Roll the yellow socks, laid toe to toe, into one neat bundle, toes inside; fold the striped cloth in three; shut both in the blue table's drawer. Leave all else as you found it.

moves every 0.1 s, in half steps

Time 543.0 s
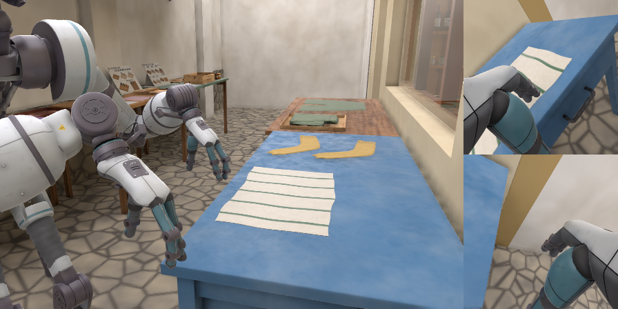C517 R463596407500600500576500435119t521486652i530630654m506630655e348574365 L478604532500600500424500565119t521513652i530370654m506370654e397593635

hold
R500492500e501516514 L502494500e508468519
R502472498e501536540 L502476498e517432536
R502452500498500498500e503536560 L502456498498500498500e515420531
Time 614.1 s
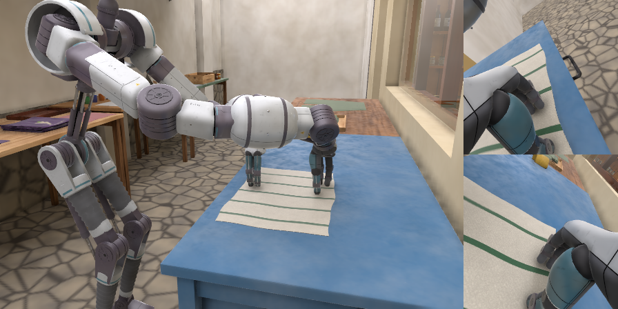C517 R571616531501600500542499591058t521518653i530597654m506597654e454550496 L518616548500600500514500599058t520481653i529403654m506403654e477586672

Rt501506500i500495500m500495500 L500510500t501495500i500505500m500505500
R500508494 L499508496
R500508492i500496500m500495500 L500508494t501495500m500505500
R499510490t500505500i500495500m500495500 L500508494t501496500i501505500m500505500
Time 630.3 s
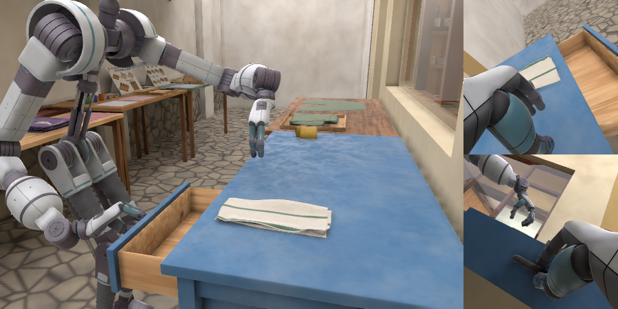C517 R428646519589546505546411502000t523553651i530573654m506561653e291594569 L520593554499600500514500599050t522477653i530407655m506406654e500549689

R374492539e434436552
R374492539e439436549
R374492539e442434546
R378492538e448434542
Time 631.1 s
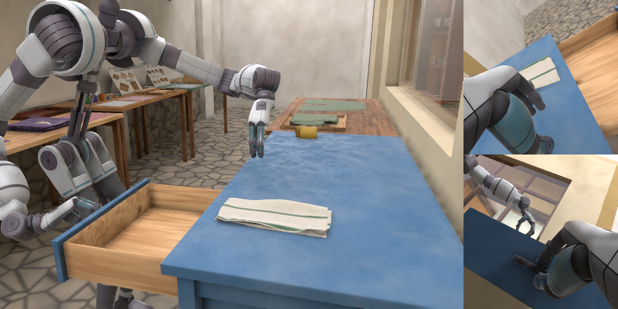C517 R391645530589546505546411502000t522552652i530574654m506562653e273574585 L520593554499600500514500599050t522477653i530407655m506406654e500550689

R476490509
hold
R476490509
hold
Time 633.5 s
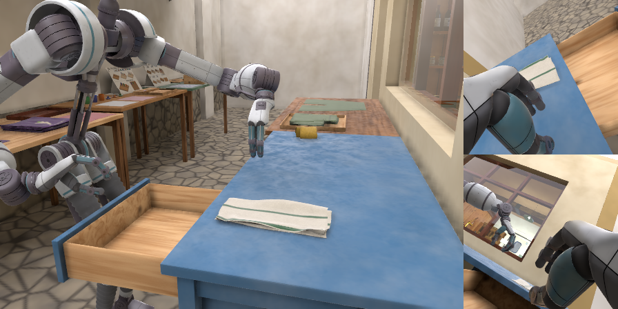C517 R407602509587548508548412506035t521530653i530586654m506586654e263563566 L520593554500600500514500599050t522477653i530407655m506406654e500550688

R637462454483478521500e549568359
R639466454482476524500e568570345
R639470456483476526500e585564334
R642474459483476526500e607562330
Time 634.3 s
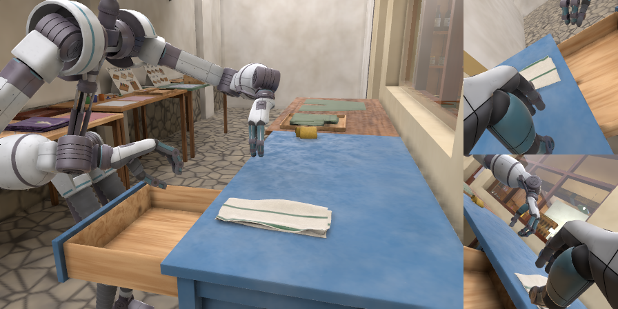C517 R456594496564575519564435541035t521530653i530586654m506586654e300584502 L520593554500600500514500599050t522477653i530407655m506406654e500550688

R621488473485480521500t500498500i500502500m500502500 L487502448500502500500
R611490474487482520500t500495500i500505500m500505500 L484502438500504500500
R595494477489484518500t500493500i500507500m500507500 L489502447
R584494482489486514500e606448407 L489500455
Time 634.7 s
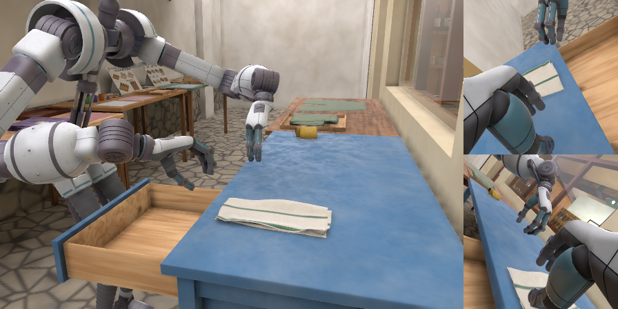C517 R479594491548586519566450556046t521525653i530591654m506592654e324575474 L517594542499600501516499599050t522477653i530407655m506406654e502551678

R582494487489486514500e604450422 L488500458498502499500
R579494485489486514500e606462440 L490500459
R579496483489488514500e610494470 L492502457
R577500486491488513500e614526498 L492506459500502500500
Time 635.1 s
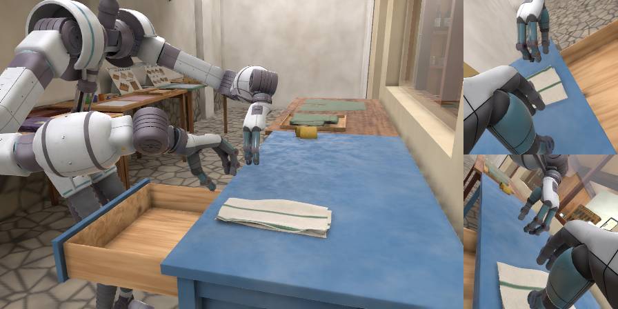C517 R492593488539590517565460565049t521523653i530593654m506593654e346568462 L516594535500600500517500599050t522477653i530407655m506406654e502551671

R580498489491486513500e626548518 L489502455
R585498490489486514500e641550532 L489500455500502500500
R591502490488486516500e653546541 L488504451500502500500
R597502491486484517500e664534550 L489504447
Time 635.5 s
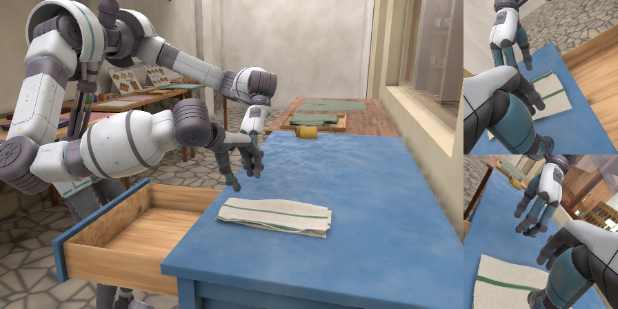C517 R511593485527595514560472575049t521523653i530593654m506593654e373577468 L513594524500600500519500598050t522477653i530407655m506406654e503551661

R606508492487482518500e682522560 L487510441500502500500
R615512496485480521500e689498562 L484510438498504501500
R621518500484480523500e683462549 L485512435
R624524504482478524500 L485516435499504498500
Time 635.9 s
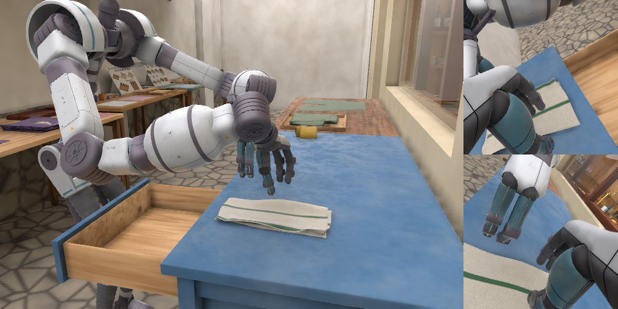C517 R534597484511599508551487585049t521523653i530593654m506593654e410577479 L510597512499600500521500598050t522477653i530407655m506406654e502552649

R609530510483480520500 L485524435
R585536515486484517500 L485540440499504498500
R552532514491490511500 L490540457
R523516508 L494520479
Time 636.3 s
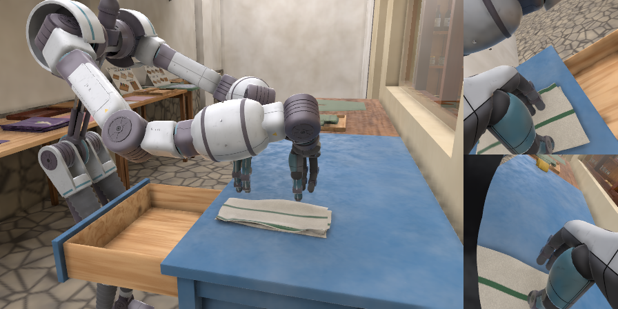C517 R548602486500600502543499590049t521523653i530593654m506593654e435564486 L508603501500600501523499597050t522477653i530407655m506406654e499554637

R504506501496498499500
L498498501
hold
hold
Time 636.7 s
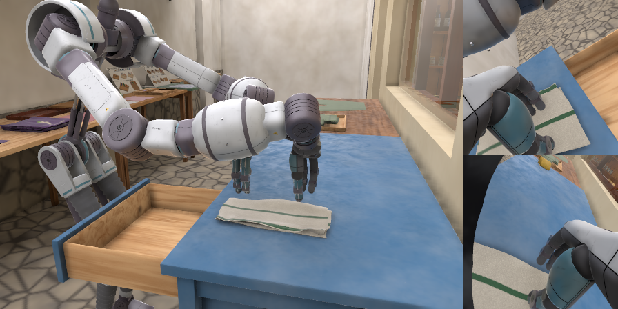C517 R549603487500600500542500591049t521523653i530593654m506593654e436564487 L507603501500600500523500597050t522477653i530407655m506406654e498554637

hold
hold
R500502500
hold
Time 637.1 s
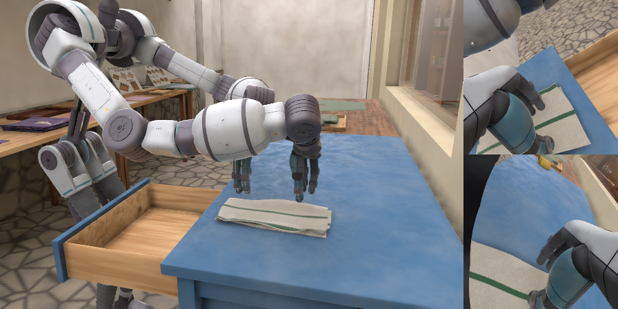C517 R549603486500600500542500591049t521523653i530593654m506593654e436564487 L508603501500600500523500597050t522477653i530407655m506406654e498554637

hold
hold
R500522500 L500520500e499504502
R500542500500502500500 L500542500e494514502
R500554500 L500556500e490522501
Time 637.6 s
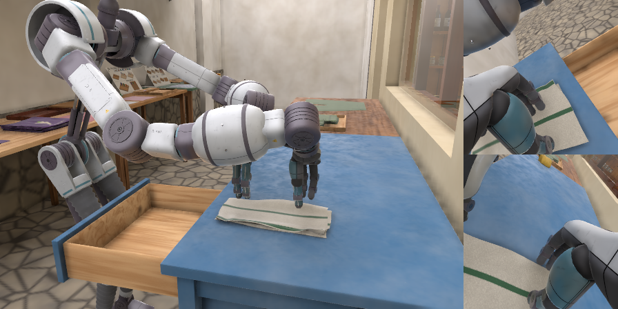C517 R549609487500600500543500590049t521523653i530593654m506593654e435565487 L507609501500600500523500597050t522477653i530407655m506406654e498555637

R501548498 L502550499e489522499
R501540498 L502540499498500501500e489516499
R498534501 L499536502
R499518502 L498520501
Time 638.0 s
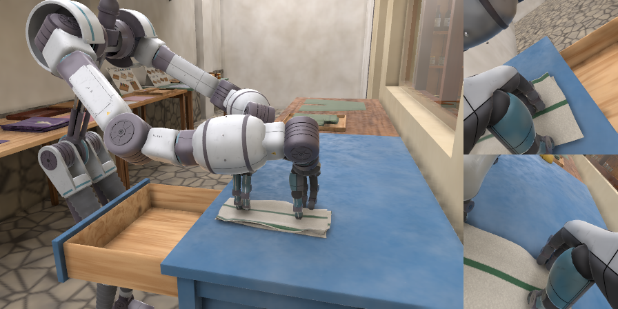C517 R549616486500600500543500590049t521523653i530593654m506593654e435567489 L508616501500600500523500597050t522477653i530407655m506406654e496559637

L500508500500500500500
R500510500
Rm500501501
Rt501500501
R499510498t501504500i500497500m500498500 Lt500496500i500504500m500503500
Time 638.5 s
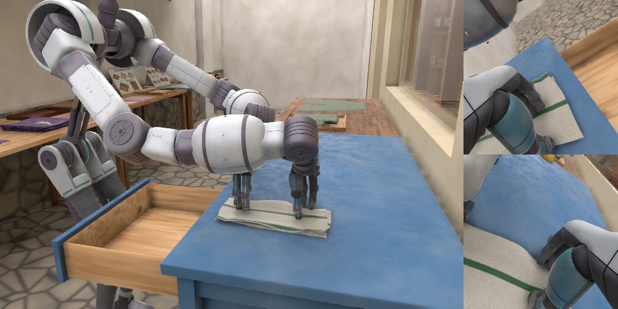C517 R549616486500600500543500590049t521522653i530593654m506592654e435567489 L507616501500600499523501597050t522477653i530407655m506407654e495559637

R499510496t501505500i500496500m500496500 L499508498t500495500i500506500m500505500
R498510494t501505500i500496500 L498508494t500495500
R498510492t501505500i500496500m500496500 L500510494t500496500i500506500m500504500
R498510492i500496500m500496500 L500510494t500496500i500506500m500504500
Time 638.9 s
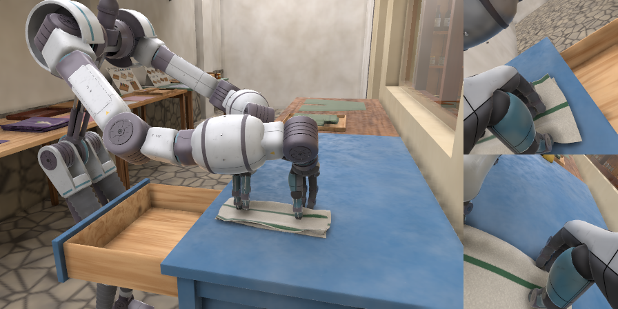C517 R548616486500600499543501590041t521526653i530588654m506588654e435567489 L507616500500600499523501597040t522473653i530413655m506412654e495559636

R498510492t501504500i500496500 L498510494i500506500m500504500
R497510490t501504500i500496500m500496500 L498510492t500496500i500506499m500504500
R497510490i500496500m500496501 L498510492t500496500i500506499m500504500
R497510490t500503500i500496500 L498510492t500496500i500506500m500504500
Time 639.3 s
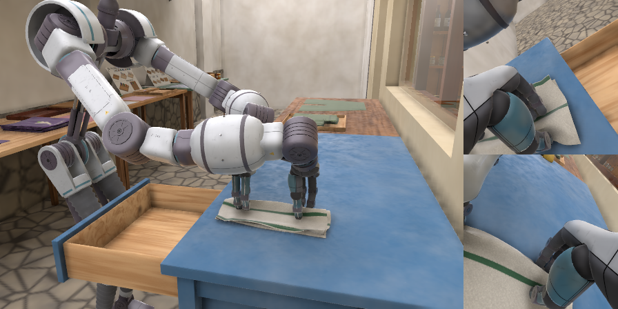C517 R548616484500600499543501590031t521531653i530583654m506583654e435567488 L507616498500600499523501597031t521470653i530420654m506418654e495559634

R497510490t500503500i500496500m500496500 L498508492t500495500m500504501
R497510488i500496500m500495500 L498510492t500495500i500504500m500504501
R497510488t500502500i500495500 L498510492t500495500i500505500m500504500
R497510488t500502501i500495500m500496501 L498510492t500495500i500504500m500505500
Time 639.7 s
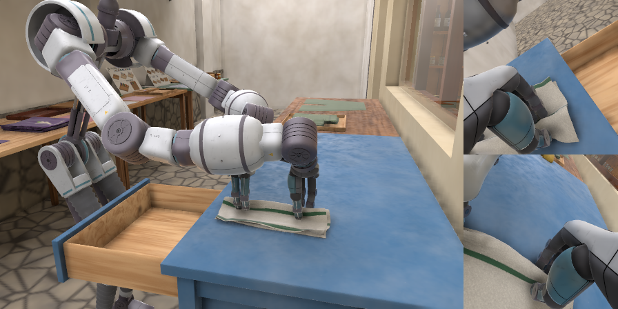C517 R547616483500600500543500590021t522537652i530578655m506578654e434566488 L506616497500600499523501597020t521465653i530426654m506424654e495559633

R497510488i500495500m500496501 L498510492t500494500i500504500m500504500
R497510488t500502501i500494500m500496500 L498510492t500494499i500505500m500504500
R497510488t499503501i500494500m500495500 L497510490t500493499m500504500
R497510488t499503500i500493499m500495500 L497510490t501493499i500505500m500504500
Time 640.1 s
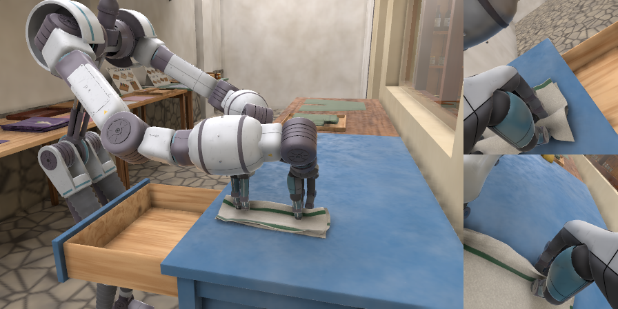C517 R547616481500600500543500590009t522542653i530572655m506572654e434566487 L506616495500600499523501597010t521461653i529432654m506430654e494559631

R500508492t499503500i500493499m500495500 L498508494t501494500i500504500m500504500
Rt499503500i500494499m500495500 L499506498t501499500i500504501m500504501
R501506498i500495500m500495500 Li500505500m500504501
Rt499504500i500494500m500495500 L500506500i501506499m500505500
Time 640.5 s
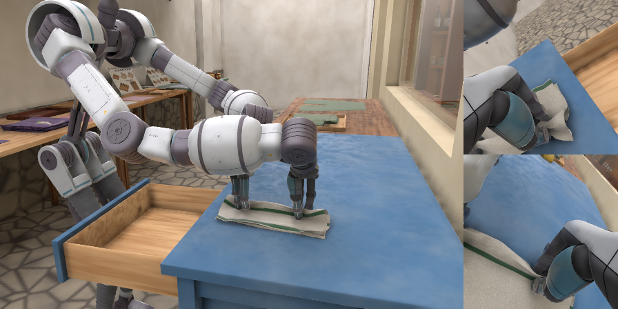C517 R547615481500600500543500590003t522543653i530568656m506567655e434566487 L506616495500600499523501597008t521462654i530435655m506433655e494559631

R499504498t499505500i500493499m500494500 L500504500t501495499m500501499
R499502498t499501500m500497500 L500502500t501488498i500507498m500502499
Rt499509497i499492497m500497498 L500500500t502483496i499510497m501504498
R498492492t500515496i499488496m500495497 L497490497t503481495i499511496m501505498
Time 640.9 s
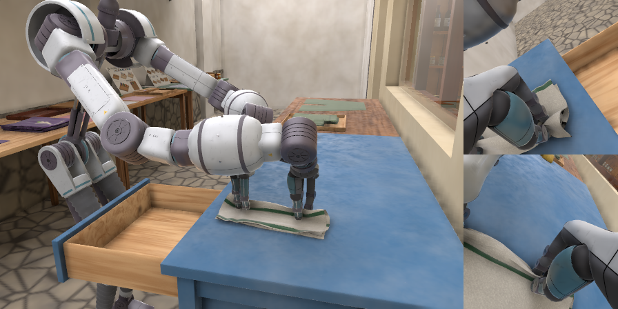C517 R547615481500600500543500590002t522543654i530565656m506565655e434566487 L506616495500600499523501597002t519459654i530439654m506434654e494559631

R496474487t501520494i499486495m500494497 L495472489t504482495i499511496m500506498
R494452479t501519494 L491450478m500505498
R490436474 L489436470t504482495
R488430466 L487432468e510462470
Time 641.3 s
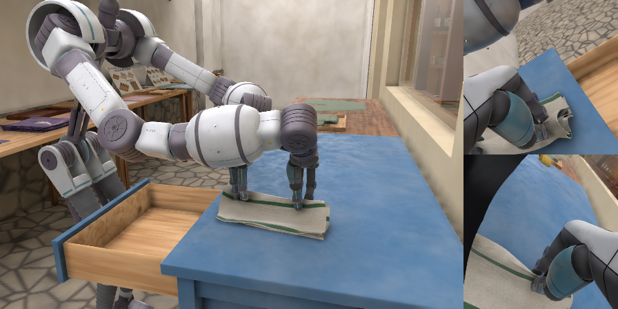C517 R545605476500600500543500590001t522543654i530565656m506565655e433563484 L504606490500600500523501597001t518459654i531439654m506435654e495555628

R487430464 L488430466m500505498
R487432464 L487430464
R487432464 L487432464
R487432462 L485430463e508450464
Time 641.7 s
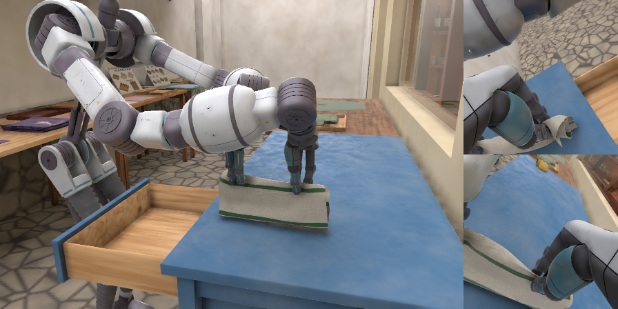C517 R543591469500600500543500590001t522543654i530565656m506565655e433558479 L501591483500600500523500597001t518459654i531439654m505436655e497548621

R488432464 L485430463e518424468
R489446470 L489444470e518426476
R493474483 L496472485e509460487
R499496496 Le503492497
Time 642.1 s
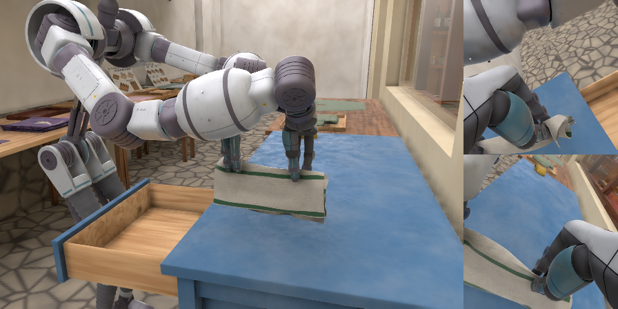C517 R540582464500600500543500590001t522543654i530565656m506565655e433552476 L499582478500600500523500597001t518459654i531439654m505436655e499535616

hold
hold
hold
hold
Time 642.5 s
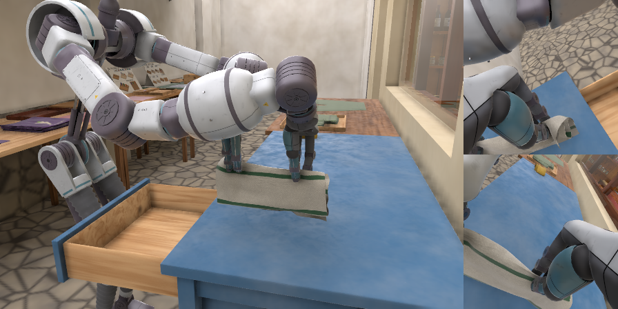C517 R541582464500600500543500590001t522543654i530565656m506565655e434552476 L500582478500600500523500597001t518459654i531439654m505436655e500535616

R498500501 L496500499
R498500501
R498500501
hold
